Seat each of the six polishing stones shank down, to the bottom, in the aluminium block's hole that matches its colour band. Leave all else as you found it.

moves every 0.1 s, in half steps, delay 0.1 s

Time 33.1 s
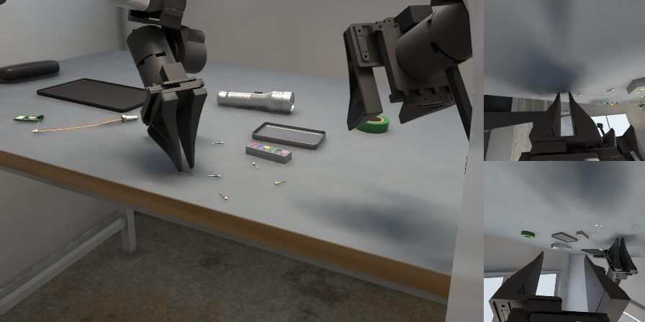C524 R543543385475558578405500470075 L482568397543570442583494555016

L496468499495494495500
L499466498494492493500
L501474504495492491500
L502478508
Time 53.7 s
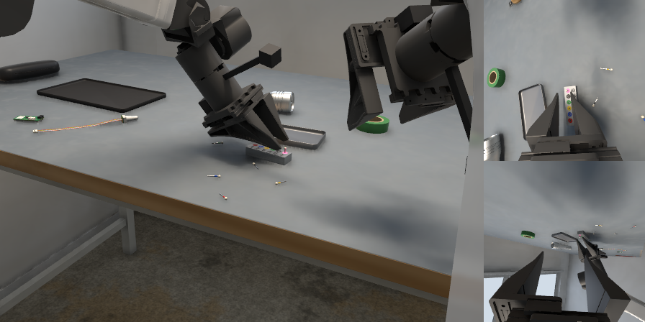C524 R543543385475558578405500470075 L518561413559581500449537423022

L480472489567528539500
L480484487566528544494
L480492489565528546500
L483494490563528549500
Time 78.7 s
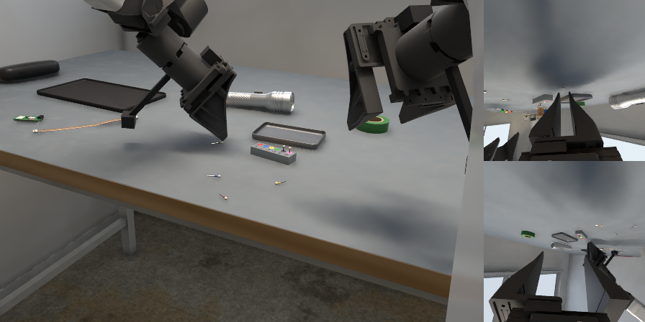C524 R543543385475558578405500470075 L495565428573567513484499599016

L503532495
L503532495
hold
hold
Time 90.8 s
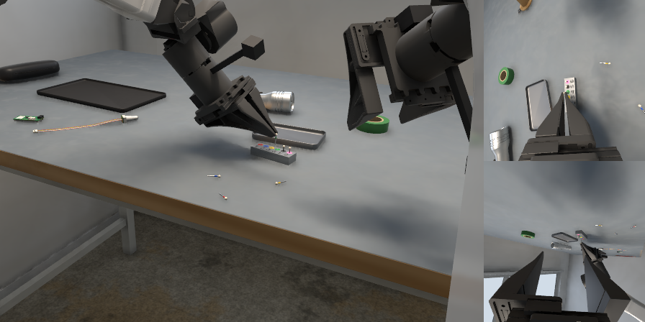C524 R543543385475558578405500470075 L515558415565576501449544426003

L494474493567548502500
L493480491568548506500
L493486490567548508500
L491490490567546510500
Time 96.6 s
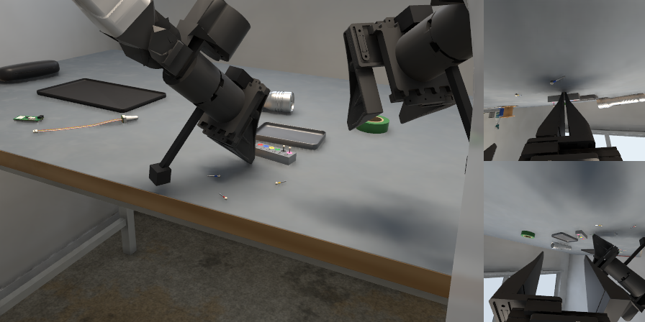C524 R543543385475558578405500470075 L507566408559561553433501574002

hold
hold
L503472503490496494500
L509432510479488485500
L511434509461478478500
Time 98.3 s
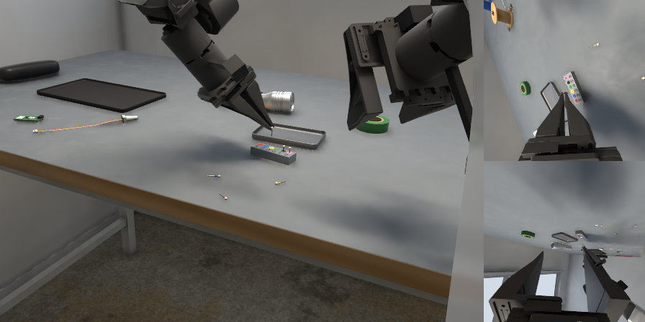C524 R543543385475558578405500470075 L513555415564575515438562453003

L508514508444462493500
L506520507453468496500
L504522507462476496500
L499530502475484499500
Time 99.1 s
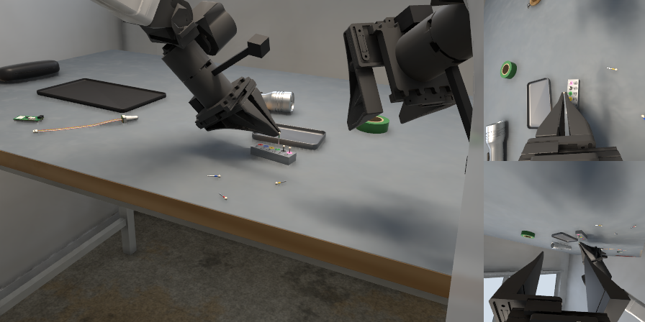C524 R543543385475558578405500470075 L516559416567574502461538416003

hold
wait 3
L496522499497500503500
L496528499499500504500
L496530499499500504500
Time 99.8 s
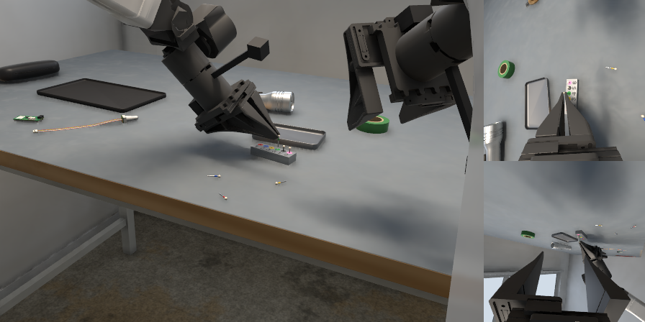C524 R543543385475558578405500470075 L516560416566575502461537416003

L494526502499500504500
L494524502
hold
hold
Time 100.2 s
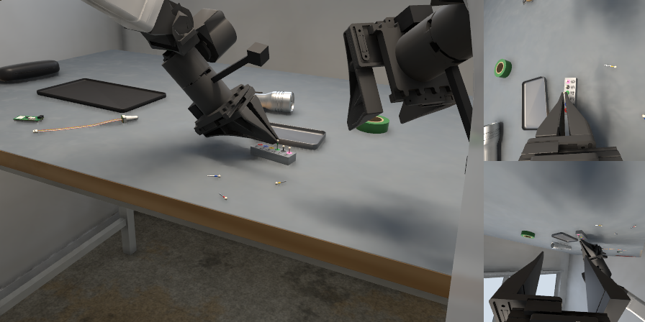C524 R543543385475558578405500470075 L515562416566575502460537416003

hold
L496520499
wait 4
L498522499499502502500
L498524501501504502500
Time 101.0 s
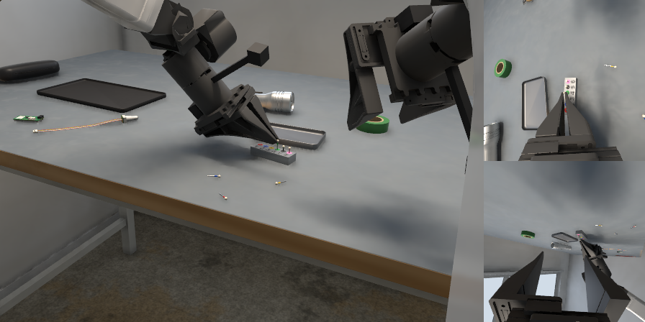C524 R543543385475558578405500470075 L515562416566575502460537416003

L498528501503504503500
L496532499503502503500
L492536502503502503500
L491540498
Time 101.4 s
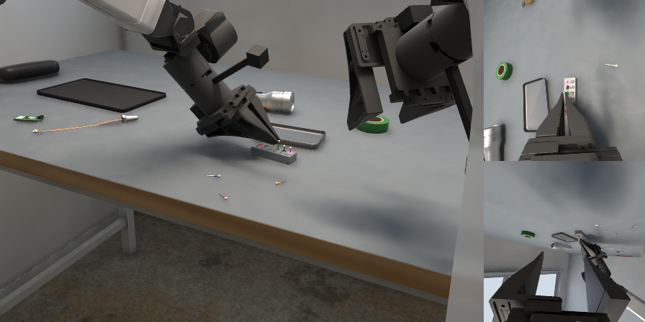C524 R543543385475558578405500470075 L516562416567574502459540418003

L491540496500502506500
hold
hold
hold
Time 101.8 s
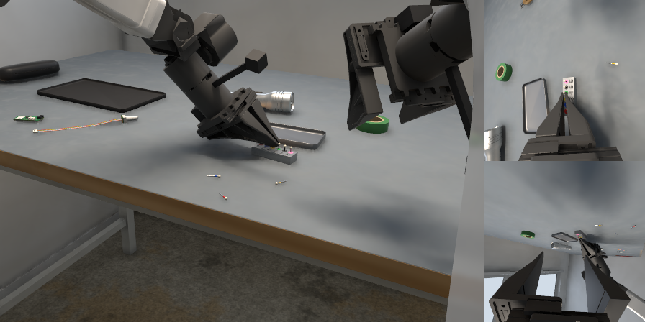C524 R543543385475558578405500470075 L516563416567574502458541419003

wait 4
L496516499499500502519
L501502502500500500500
L496506499
hold
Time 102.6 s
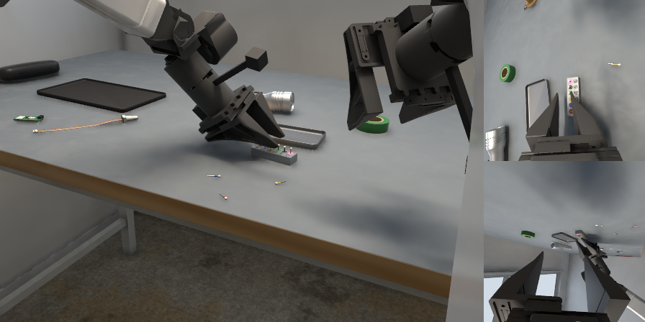C524 R543543385475558578405500470075 L517562416569573503458543420022

hold
hold
hold
hold
L499472496513510501500
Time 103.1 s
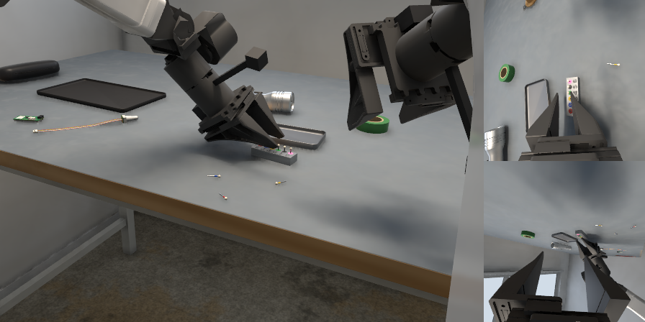C524 R543543385475558578405500470075 L517562416568573503458542420022

L504444491531524498500
L500442485548536499500
L504452478558546500500
L505466472563552501500
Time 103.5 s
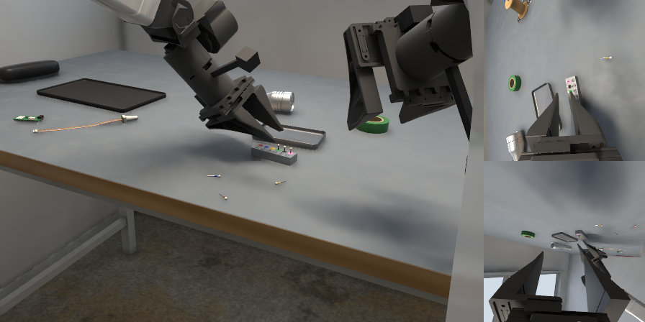C524 R543543385475558578405500470075 L516558414568573505445556439022

L506476469565554501494
L506484469565554501500
L504490470563552503500
L502492470566550505500
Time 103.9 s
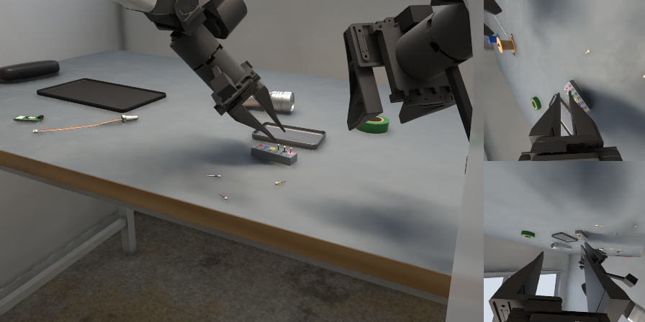C524 R543543385475558578405500470075 L517556408570571510430571490016

L502490468566550505500
L502488468566550505500
L504486468566550505500
L504486468566550505500
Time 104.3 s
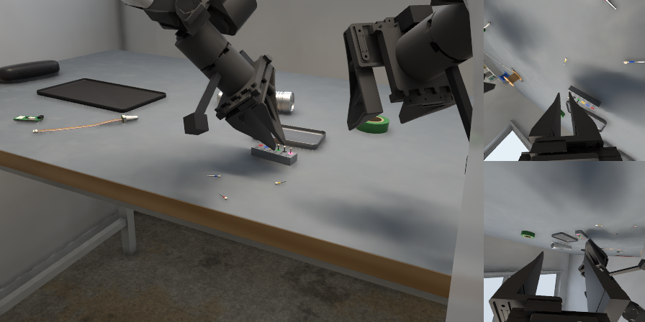C524 R543543385475558578405500470075 L517558402571569515432560542016

L503488466566550505500
L503490466566548505500
L501494466564546507500
L502496470557540505500
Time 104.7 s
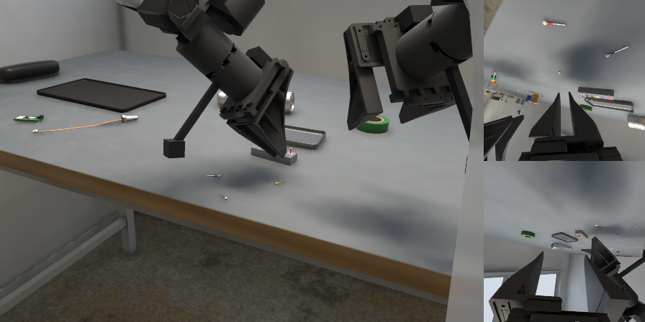C524 R543543385475558578405500470075 L517559395573565520452530582016

L501500475549534505500
L498520480535524505500
L496536485520514505500
L498528492509506504500
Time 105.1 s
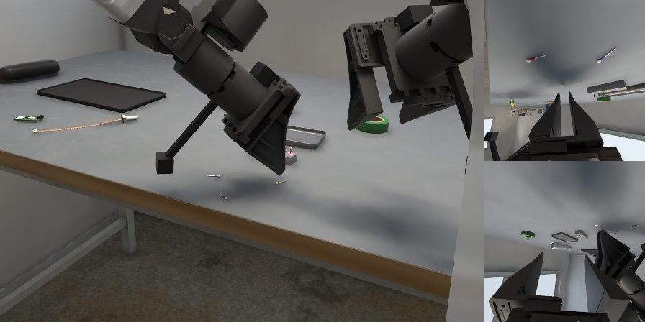C524 R543543385475558578405500470075 L516563390574563522469503595016

hold
hold
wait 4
L501522496498502501500
L501528496
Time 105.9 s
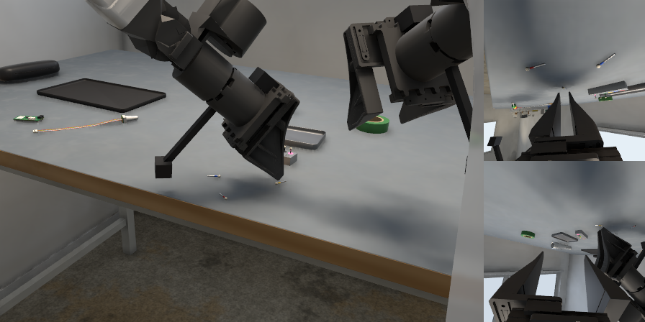C524 R543543385475558578405500470075 L516564390574563523471500596016

L500530494497502503500
L501526496
L501520496
hold
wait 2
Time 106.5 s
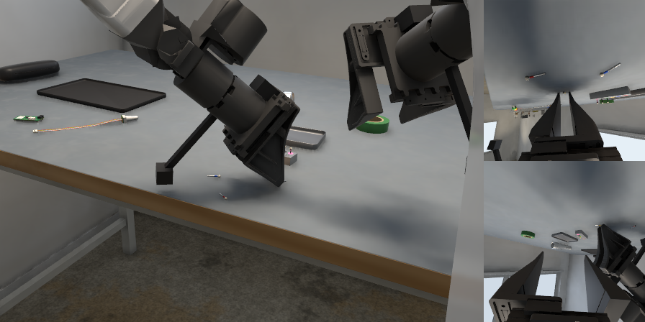C524 R543543385475558578405500470075 L516567390574563522471501596016

hold
hold
L501520496499502502490
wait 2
L499520496498502501497
hold
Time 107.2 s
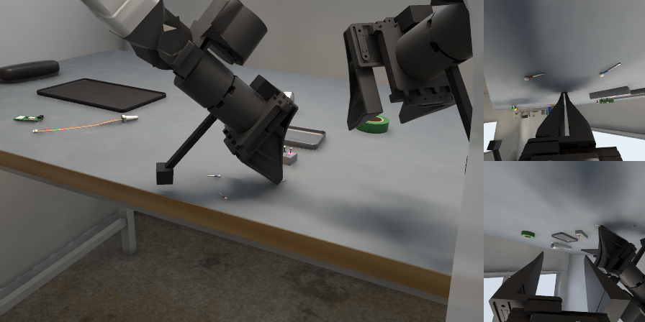C524 R543543385475558578405500470075 L516567390574563522471501596003

L498522492497502503500
L496524493497502505509
L496524493497502505490
hold
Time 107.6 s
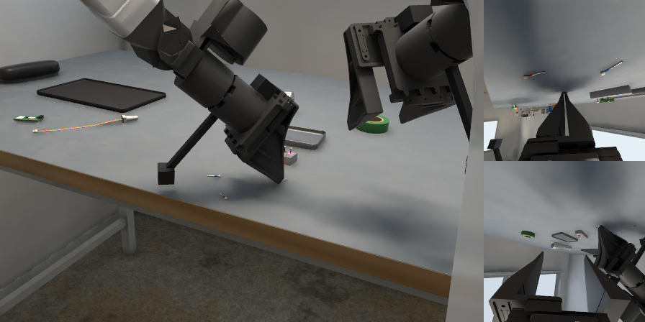C524 R543543385475558578405500470075 L517567390575563522472501596002

L496520495497502503509
hold
hold
hold
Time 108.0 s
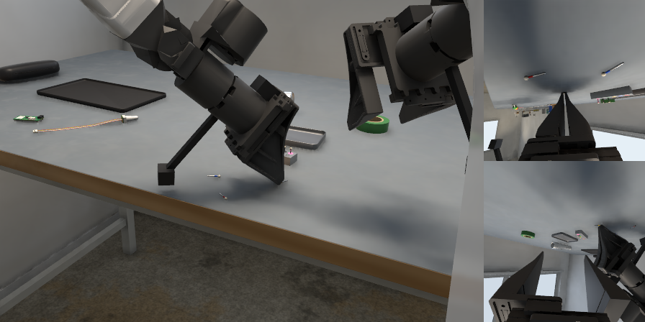C524 R543543385475558578405500470075 L516566390575562521472501596003

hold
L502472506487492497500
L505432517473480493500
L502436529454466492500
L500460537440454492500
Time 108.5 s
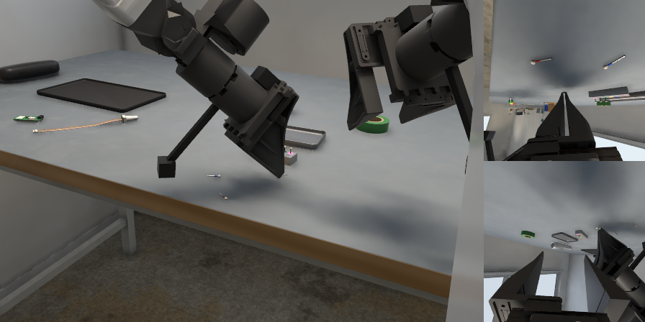C524 R543543385475558578405500470075 L516563391573565520463513592003

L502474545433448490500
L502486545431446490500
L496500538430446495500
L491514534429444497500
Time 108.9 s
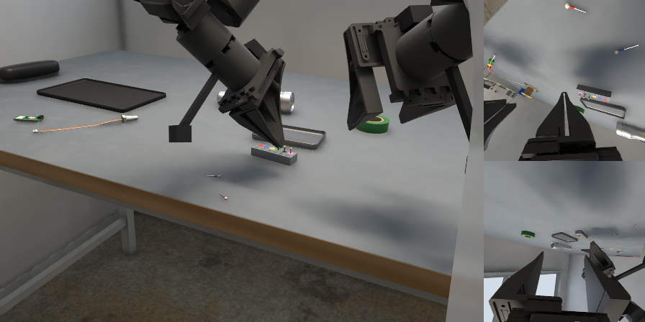C524 R543543385475558578405500470075 L516556399572567516439552560003

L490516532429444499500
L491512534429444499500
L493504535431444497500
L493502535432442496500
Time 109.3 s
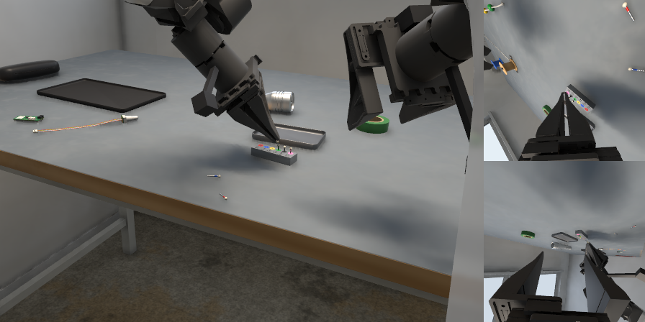C524 R543543385475558578405500470075 L515557406569572510428569504003

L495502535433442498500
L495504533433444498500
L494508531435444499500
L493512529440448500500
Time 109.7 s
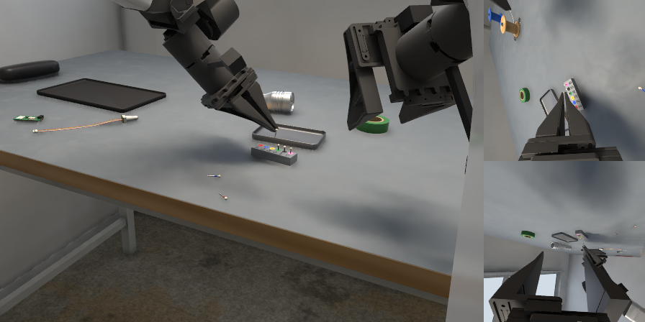C524 R543543385475558578405500470075 L514555412568573505439560448003

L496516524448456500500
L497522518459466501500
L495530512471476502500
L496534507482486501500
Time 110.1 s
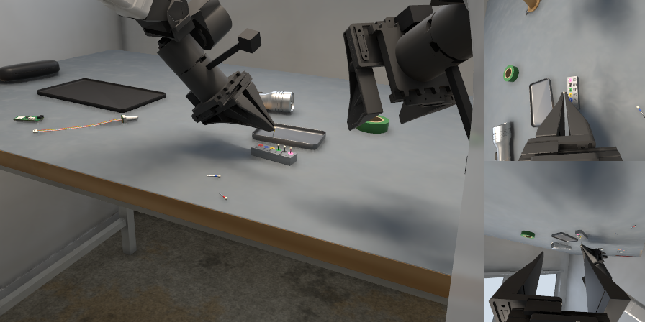C524 R543543385475558578405500470075 L514557416568574501458539418003

L497528503
hold
hold
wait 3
L493522498494502493500
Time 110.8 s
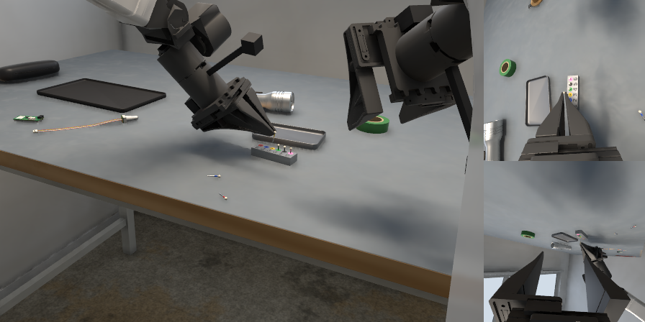C524 R543543385475558578405500470075 L514559417568573500462536415003

L493524498492506486500
L493524498491508484500
L495520497494506487500
hold
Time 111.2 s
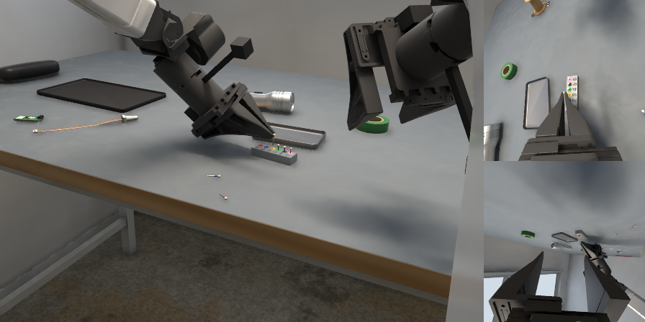C524 R543543385475558578405500470075 L514560417574567496462537415003

L495516497
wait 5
L496518499501502502500
L496520499
L496524499501502504500
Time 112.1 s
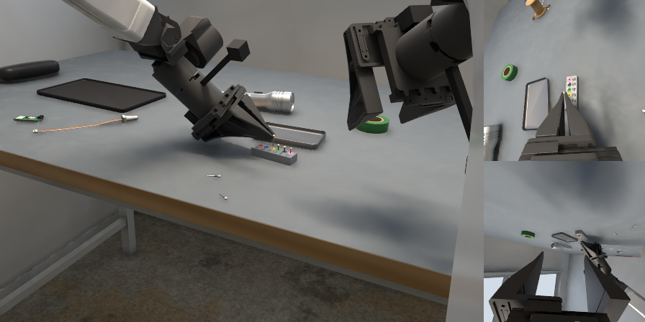C524 R543543385475558578405500470075 L514560416575566495461538416003

L496524499
L495522504499500502500
hold
L498514501
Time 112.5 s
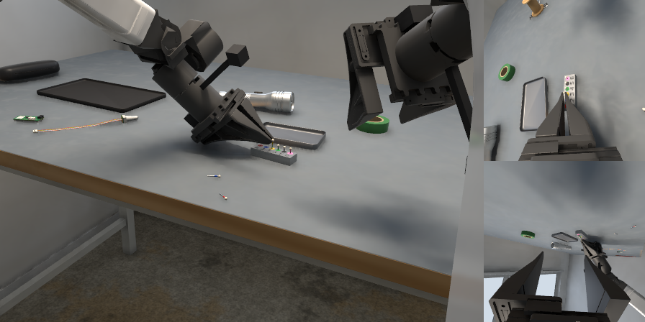C524 R543543385475558578405500470075 L513562416575566495460538416003

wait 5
L498514501
L500516500498500501500
L498520501
L499522502
L498526501
L498528501
hold
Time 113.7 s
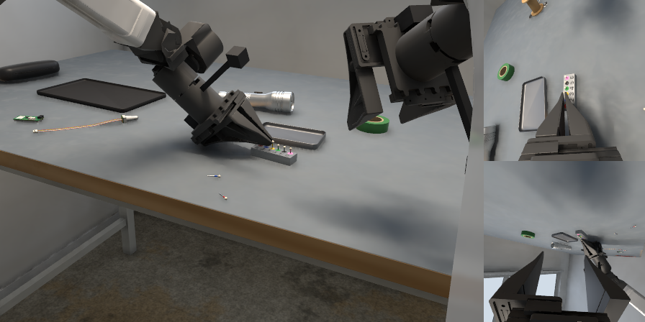C524 R543543385475558578405500470075 L513563416575566495460538416003

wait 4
L498524499498502501500
L496518501498502499500
L498520499499502496500
L498528499
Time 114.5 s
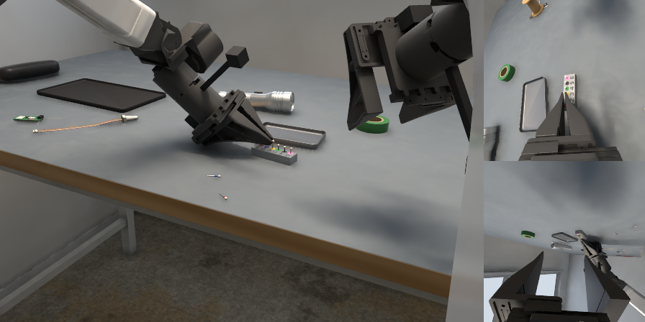C524 R543543385475558578405500470075 L513562416575566495460539417003

L496534499498504499500
L493538498
hold
hold
